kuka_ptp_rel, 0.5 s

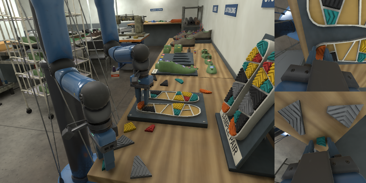R joints 40 -11 108 0 -97 -88, 300 -399 11, 0 0 -100, 75 -66 0, 47. L joints -46 2 100 0 -102 122, 337 -52 44, 0 -1 -100, 97 -24 0, 29. Torso joints 791. Base. Camera 525 -781 432, -25 88 -41, 97 26 -5

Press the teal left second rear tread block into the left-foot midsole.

R: PTP_REL {A1 0.06, A2 0.19, A3 -0.37, A4 -0.01, A5 0.14, A6 0.02}
R: GRIP(25.5)
L: PTP_REL {A1 -0.02, A2 -0.18, A3 -1.67, A4 0.01, A5 1.84, A6 0.01}
L: GRIP(17.6)
